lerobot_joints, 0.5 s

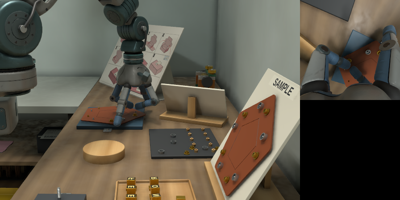R joints 55 -80 39 103 0 38 -107, 518 31 23, 1 0 -100, -67 74 -1, 5, tips 0 -12 124, 116 0 145, 0 12 123, -116 0 145. Torso joints 575. Base. Camera 80 -976 358, 42 87 -26, 90 -44 0
{"j1.pos": 55.2, "j2.pos": -80.2, "j3.pos": 39.0, "j4.pos": 102.9, "j5.pos": 0.4, "j6.pos": 37.8, "j7.pos": -107.3, "grip.pos": 3, "thumb_x.pos": 0.0, "thumb_y.pos": -11.7, "thumb_z.pos": 123.5, "index_x.pos": 116.1, "index_y.pos": 0.0, "index_z.pos": 144.7, "middle_x.pos": 0.0, "middle_y.pos": 12.3, "middle_z.pos": 123.4, "ring_x.pos": -115.6, "ring_y.pos": 0.0, "ring_z.pos": 145.3, "t1.pos": 575.1, "forward.pos": 0.0, "left.pos": 0.0, "turn_left.pos": 0.0}

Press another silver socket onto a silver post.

{"j1.pos": 65.8, "j2.pos": -84.7, "j3.pos": 27.0, "j4.pos": 117.3, "j5.pos": 0.3, "j6.pos": 35.4, "j7.pos": -107.5, "grip.pos": 8, "thumb_x.pos": 0.0, "thumb_y.pos": -15.1, "thumb_z.pos": 126.7, "index_x.pos": 123.0, "index_y.pos": 0.0, "index_z.pos": 139.3, "middle_x.pos": 0.0, "middle_y.pos": 15.7, "middle_z.pos": 126.5, "ring_x.pos": -122.5, "ring_y.pos": 0.0, "ring_z.pos": 138.7, "t1.pos": 575.5, "forward.pos": -0.1, "left.pos": 0.0, "turn_left.pos": 0.0}
